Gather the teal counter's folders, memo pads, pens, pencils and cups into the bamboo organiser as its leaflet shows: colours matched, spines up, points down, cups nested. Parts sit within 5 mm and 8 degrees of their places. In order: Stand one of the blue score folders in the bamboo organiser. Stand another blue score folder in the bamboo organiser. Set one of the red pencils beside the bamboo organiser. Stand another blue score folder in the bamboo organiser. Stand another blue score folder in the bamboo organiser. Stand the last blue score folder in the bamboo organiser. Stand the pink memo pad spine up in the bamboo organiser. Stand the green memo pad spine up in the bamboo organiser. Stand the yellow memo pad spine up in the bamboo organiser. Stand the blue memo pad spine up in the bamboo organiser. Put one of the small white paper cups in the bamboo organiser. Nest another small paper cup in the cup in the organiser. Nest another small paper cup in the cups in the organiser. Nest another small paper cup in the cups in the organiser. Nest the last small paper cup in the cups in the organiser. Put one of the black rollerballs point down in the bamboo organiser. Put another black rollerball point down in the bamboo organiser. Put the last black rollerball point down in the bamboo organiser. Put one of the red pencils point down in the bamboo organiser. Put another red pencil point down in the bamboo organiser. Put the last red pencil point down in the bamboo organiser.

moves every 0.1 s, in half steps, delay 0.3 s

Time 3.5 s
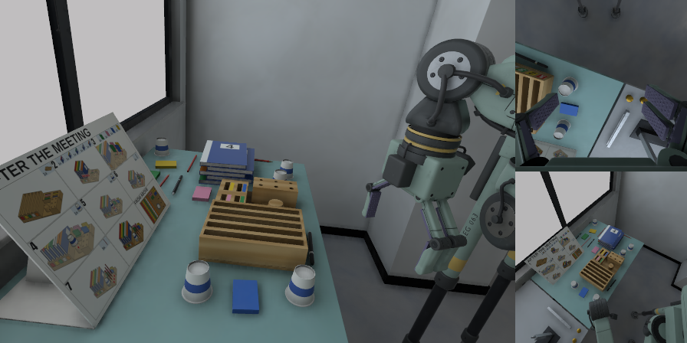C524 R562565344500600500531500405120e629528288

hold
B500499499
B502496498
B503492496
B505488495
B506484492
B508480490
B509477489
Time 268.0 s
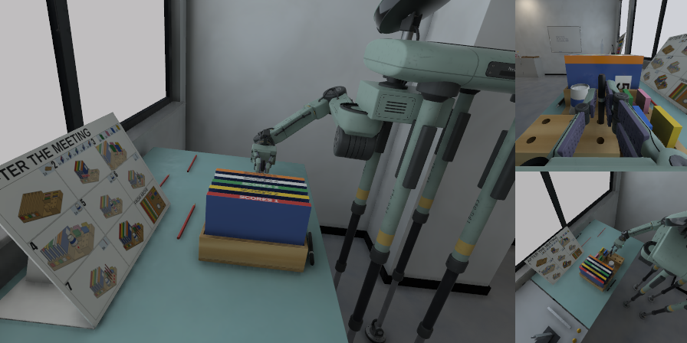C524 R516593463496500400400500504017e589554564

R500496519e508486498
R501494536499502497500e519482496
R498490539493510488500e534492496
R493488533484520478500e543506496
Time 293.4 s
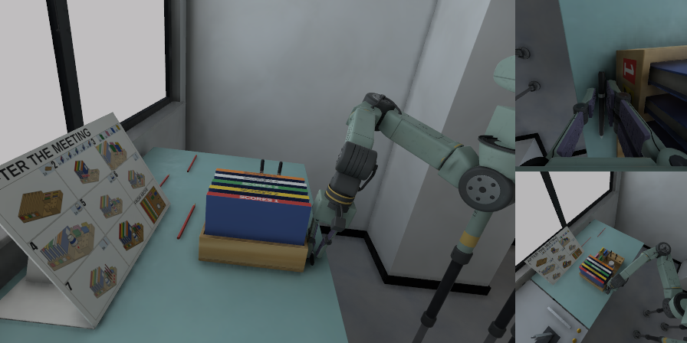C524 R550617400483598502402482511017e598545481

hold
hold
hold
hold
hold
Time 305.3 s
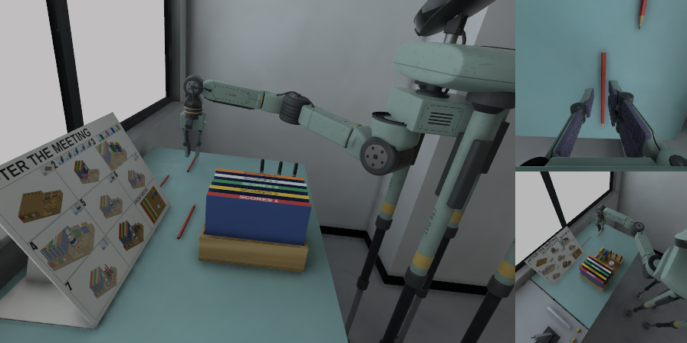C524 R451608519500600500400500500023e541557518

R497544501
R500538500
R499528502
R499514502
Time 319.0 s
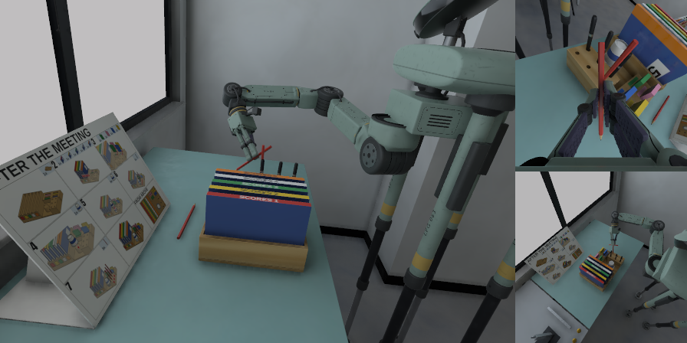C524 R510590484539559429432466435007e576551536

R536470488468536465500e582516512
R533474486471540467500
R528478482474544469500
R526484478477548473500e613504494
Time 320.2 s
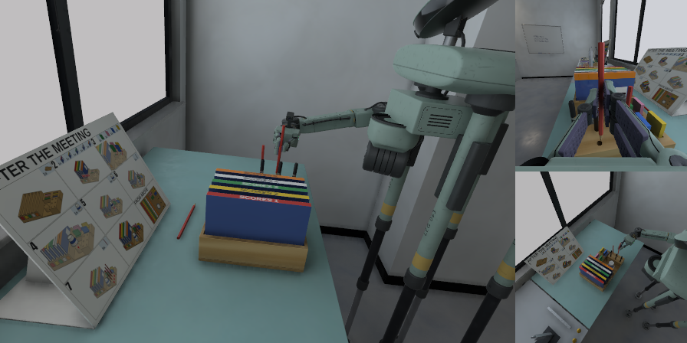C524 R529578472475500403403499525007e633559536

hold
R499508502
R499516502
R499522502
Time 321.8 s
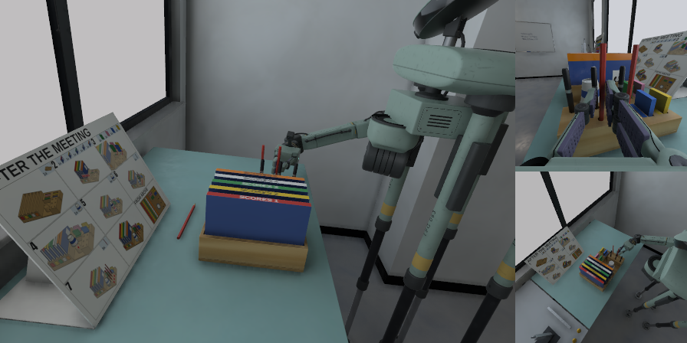C524 R530595472470500405405500530017e634567536

hold
hold
hold
R505498515
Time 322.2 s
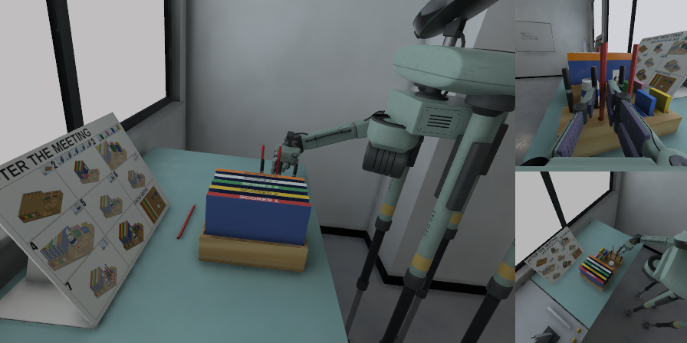C524 R530595472470500405405500530018e634567536

R509492530
R508474531
R502452523e508468495
R489428517e497456498
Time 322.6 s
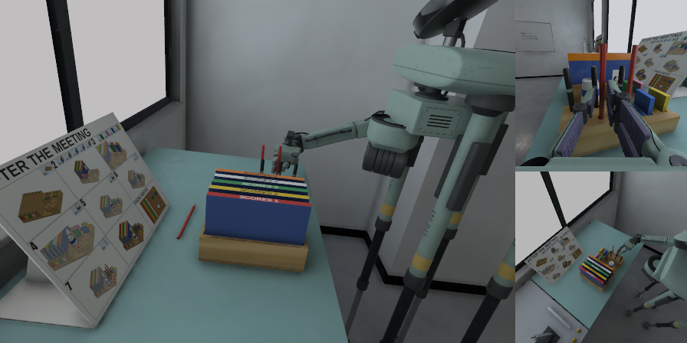C524 R530594474470500405405500530018e634567536

R476414515e487458501
R460414517e470462507
R447418520e457468511
R441436522e449476513
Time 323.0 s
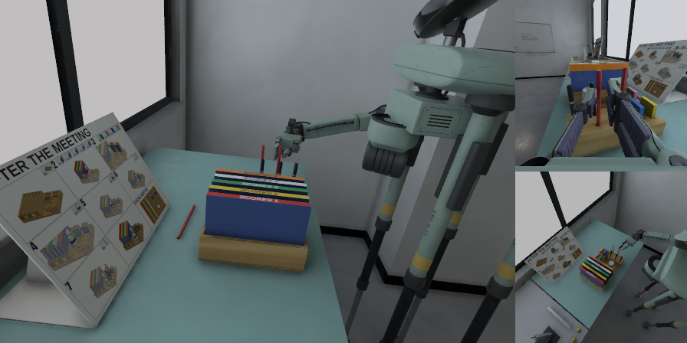C524 R529583479470501405405500530018e636561535

R444452521
R453468517
R468480513
R484490506
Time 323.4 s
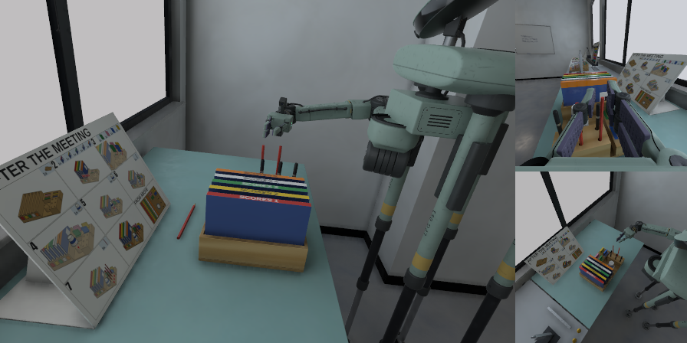C524 R519567483470501405405500530018e628553537

hold
hold
hold
B499502500
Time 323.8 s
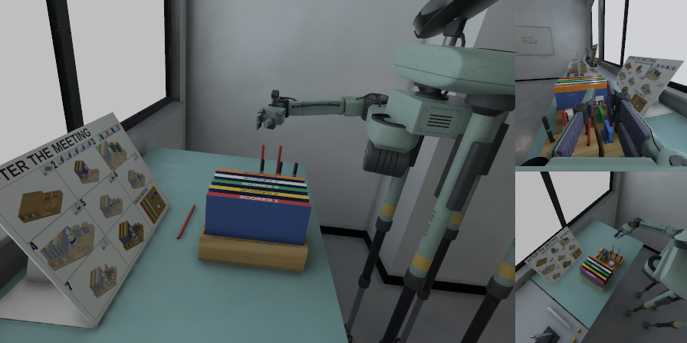C524 R513563485470500405405500530018e621552538

B496507500
R500500500 B491513500
B486520500
B483527499
B480532499
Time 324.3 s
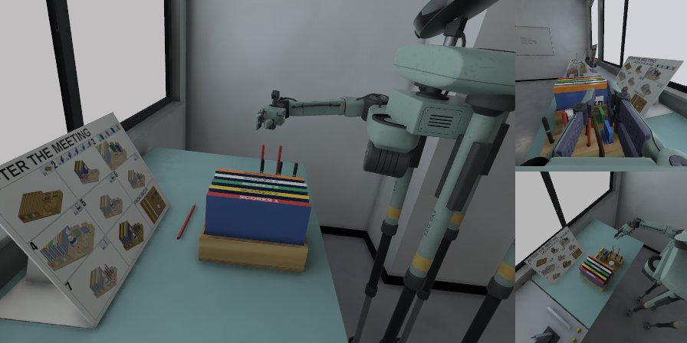C524 R513564484470500405405500530018e622553537

B477536499
B474539500
B474541500
B474542499
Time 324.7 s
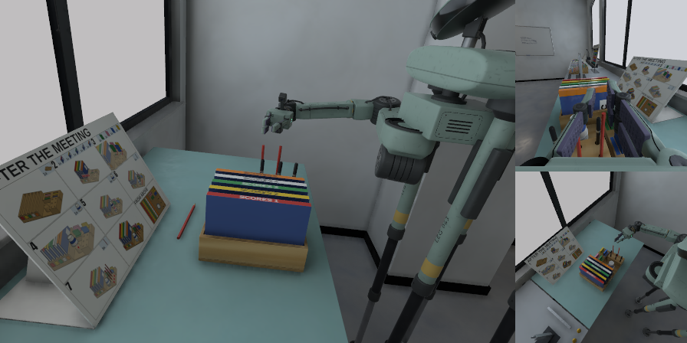C524 R520564474470500405405500530018e628553527

B474541499
B475539499
B477535500
B481530500
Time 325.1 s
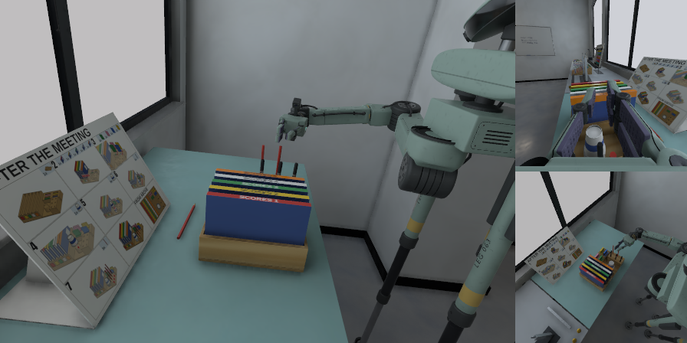C524 R530564456470500405405500530018e638553509

B484524500
B488519499
B492512499
hold
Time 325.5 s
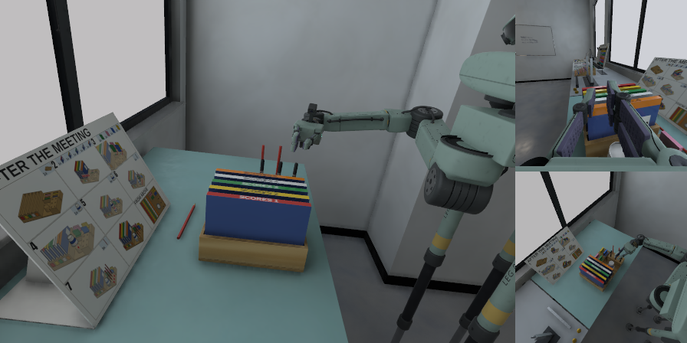C524 R539563441469500405405500531018e647553494

hold
hold
hold
hold
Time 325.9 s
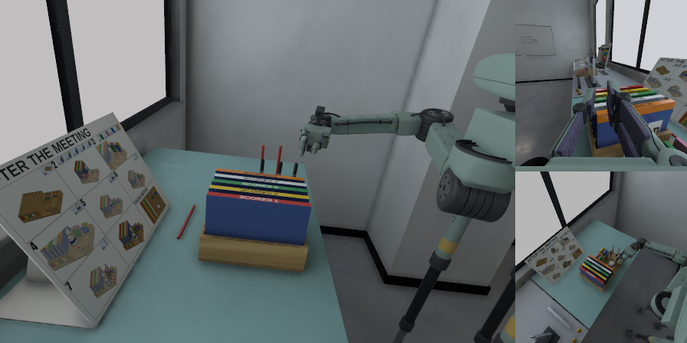C524 R542563435469500405405500531018e651553488

hold
R484500499506494502500
R463498498514486504500
R437500495522478507500e395476509
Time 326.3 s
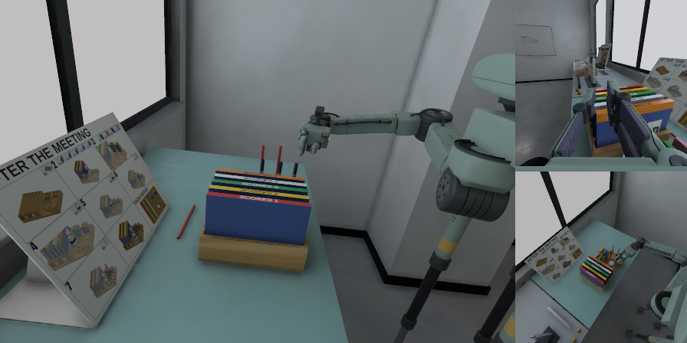C524 R542564436469500405405500531018e651553488

R418502495528474508500e366472502
R402502494531472511500e347472490
R396504492530476512504e348478478
R389504491527480510500e355486466
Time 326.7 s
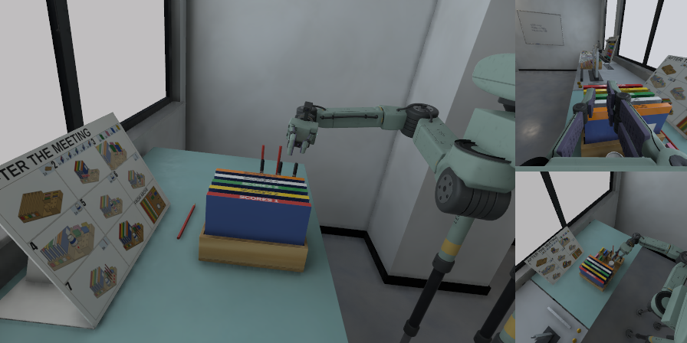C524 R533563435480510402402493519018e639550490

R391504492525486509500e366488457
R389506491525492509500e377486447
R391508489526498507500e386488441
R391512485528504504500e399488435
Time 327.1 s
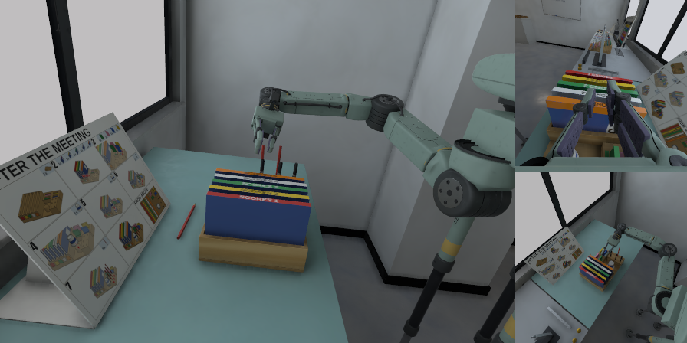C524 R511564434496529404401484499018e607546485

R390520482532508502500e400486426
R397536479542512498500
R407552478548516495500
R429566481552514493500
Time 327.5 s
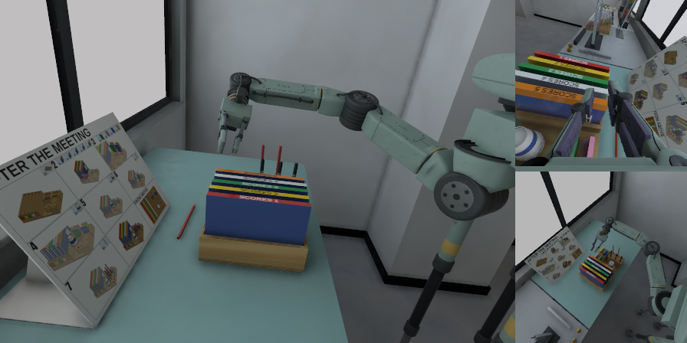C524 R488566431496547412402481494022e582544473

R449578484555512488500
R465586487557512485500
R479588489556510486500
R486588489556508486500e474494455
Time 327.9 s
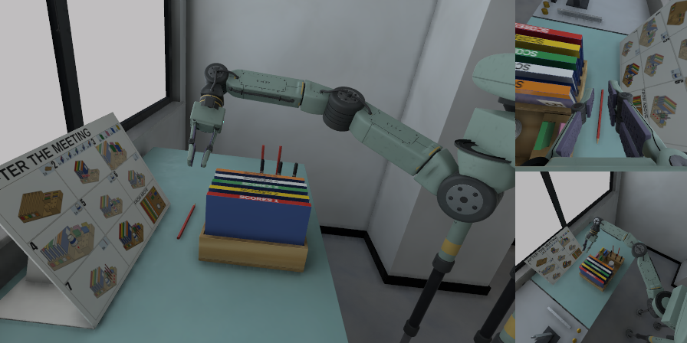C524 R471578427493574433401487496022e566541457

R488584490557508489500e472504458
R491570492552508493500e478506467
R493556493547508497500e483504470
R494538494536506499500e487502475
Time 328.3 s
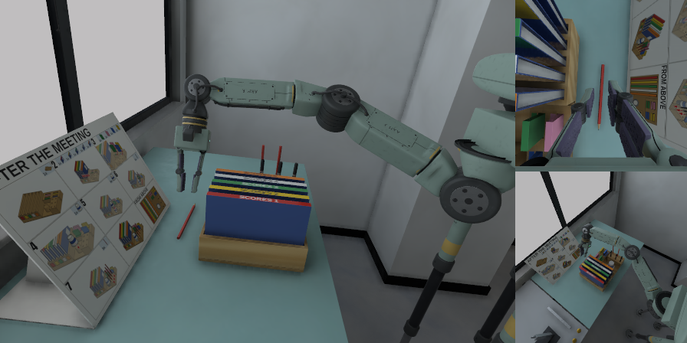C524 R467596424499594467400499500022e559539446

R496526495525504502500
hold
R500502500504502500500
R500500500
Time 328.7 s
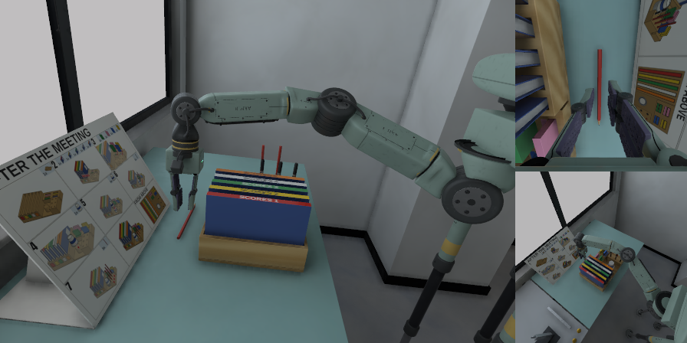C524 R465606423500600497400500505022e554540439

hold
R500504500
R503514495
R506528490
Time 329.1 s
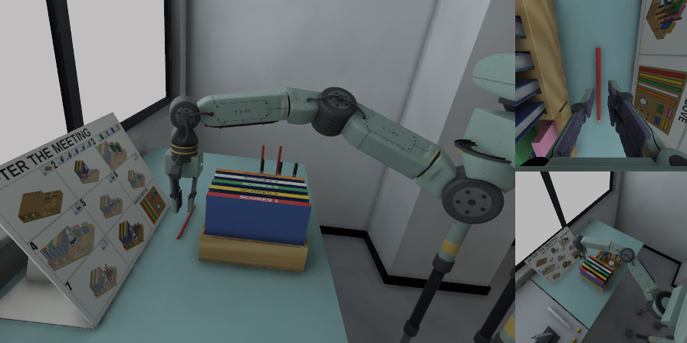C524 R465607423500600500400500506022e554540438

R505540492
R503546495
R501540498
R500528500
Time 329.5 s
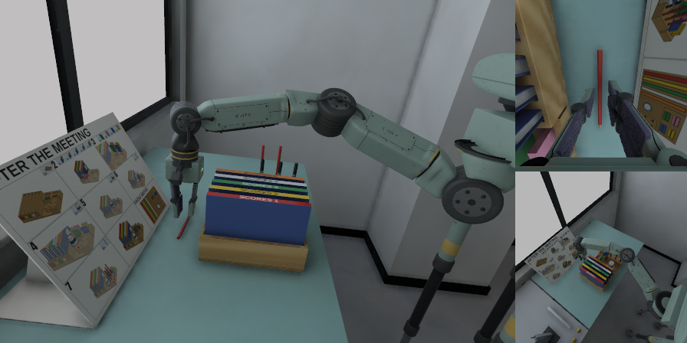C524 R466611421500600500400500506022e554540438

R500516500
hold
R500506500500500500490
R500506500500500500490
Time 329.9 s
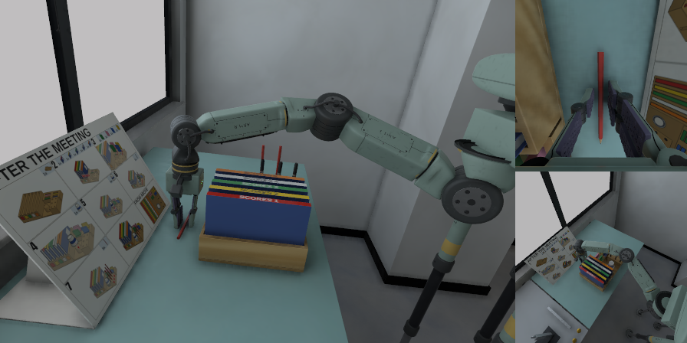C524 R466618421500600500400500506022e553543439

R500506500500500500490
R499506502500500500480
hold
hold
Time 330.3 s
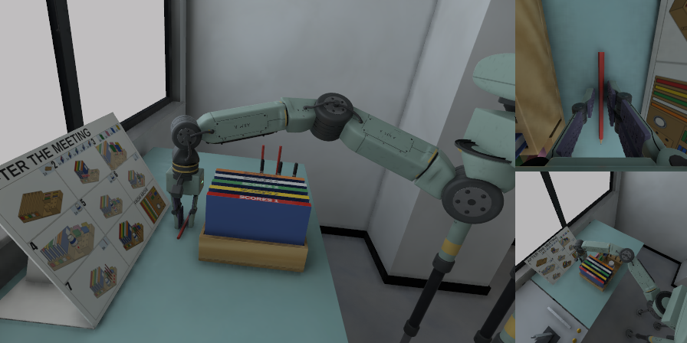C524 R466618421500600500400500506016e553543440

hold
hold
hold
hold
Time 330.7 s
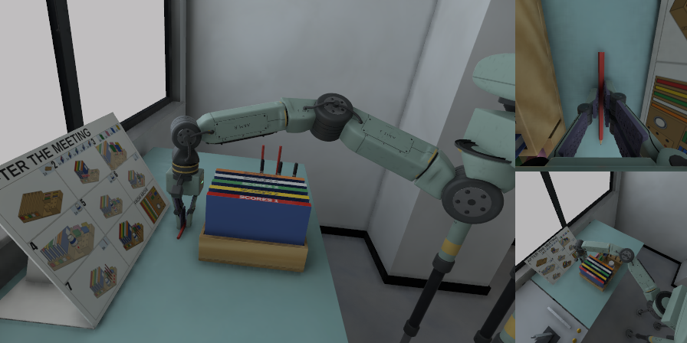C524 R466618421500600500400500506007e553544440

R499488502497500501500
R500472507490498501500
R505456522476498501500
R512446541460496503500
R519440562451496509500
R527436577451498514500
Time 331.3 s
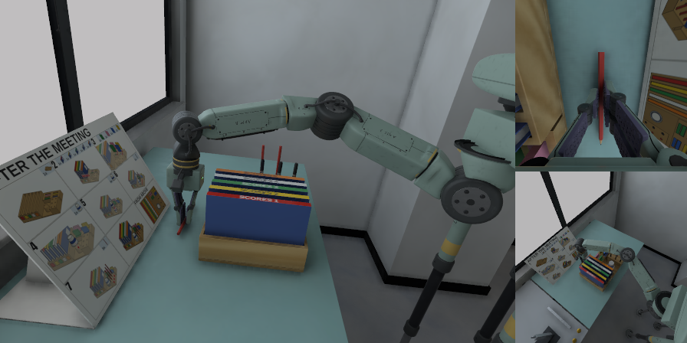C524 R466615422499600495400500505007e554543441

R533436583454498516500
R535438582459500516500
R539440580462502518500
R543440577465502518500
